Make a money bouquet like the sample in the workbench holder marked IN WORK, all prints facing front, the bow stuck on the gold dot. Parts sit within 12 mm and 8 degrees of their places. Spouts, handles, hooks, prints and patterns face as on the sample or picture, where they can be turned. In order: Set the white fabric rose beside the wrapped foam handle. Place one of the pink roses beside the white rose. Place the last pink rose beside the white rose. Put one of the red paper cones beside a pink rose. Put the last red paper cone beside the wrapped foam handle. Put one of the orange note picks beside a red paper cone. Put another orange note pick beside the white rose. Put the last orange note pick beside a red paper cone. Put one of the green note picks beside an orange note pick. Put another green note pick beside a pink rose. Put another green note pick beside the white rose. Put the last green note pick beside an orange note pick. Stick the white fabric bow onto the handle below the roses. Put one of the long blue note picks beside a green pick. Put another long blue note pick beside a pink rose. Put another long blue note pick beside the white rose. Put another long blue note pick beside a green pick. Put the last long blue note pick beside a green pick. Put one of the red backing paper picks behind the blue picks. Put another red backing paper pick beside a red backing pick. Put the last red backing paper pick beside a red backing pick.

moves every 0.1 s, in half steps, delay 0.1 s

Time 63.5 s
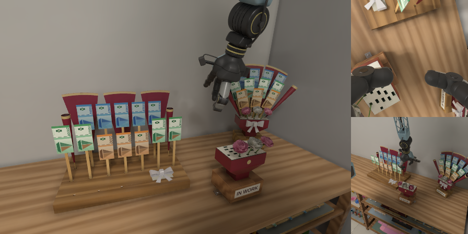C519 R535545419481595525509476597042t500466658i530624657m500531660r470623659e560374354

R459504522495516496500e398516492
R457504523494518495500e399520489
R456504524494518495500e403524488
R451506528492522496500e402530487
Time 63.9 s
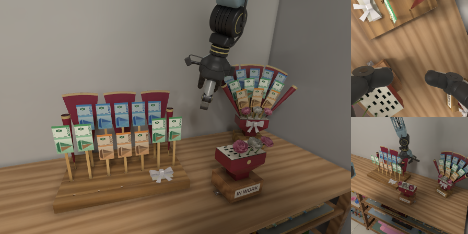C519 R526546424486596522520481596042t500466658i530624657m500531660r470623659e538377352

R443508531492526496500e402540487
R437508535491526494500e403548485
R431510537489528495500e397560483
R428512540488532494500e393574481
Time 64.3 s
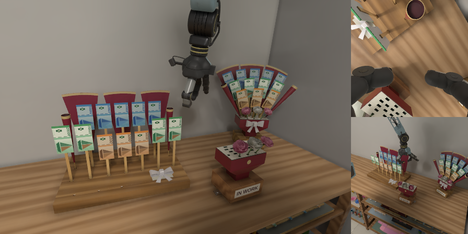C519 R514547431493598517538487592042t500466658i530624657m500531660r470623659e517385349

R428514540490532493500e407578483
R434516538491528494500e427580491
R449518529493522497500
R468518521496516498500
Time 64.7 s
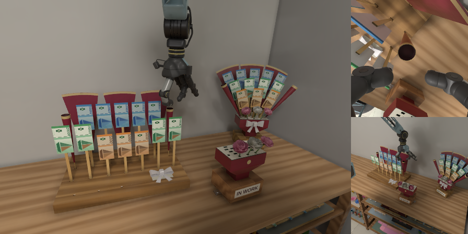C519 R499551439500600509557493582042t500466658i530624657m500531660r470623659e498402346

R484512512499510498500
hold
hold
hold
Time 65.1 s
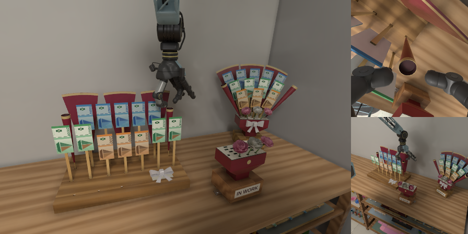C519 R495553441502600508562493578042t500466658i530624657m500531660r470623659e493410346

hold
hold
R500514500
R501532502
R501542504498498501500
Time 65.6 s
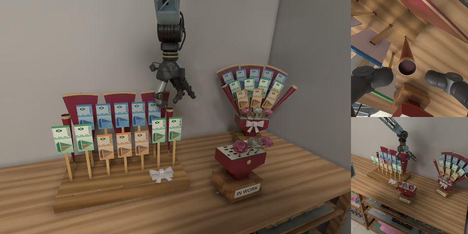C519 R495553441501600508562493578042t500466658i530624657m500531660r470623659e494410347

R501542504t500503500m500498500r500502498
R500536503t500506500m500495500
R500530503501500502500
R501518502t500504500m500495500
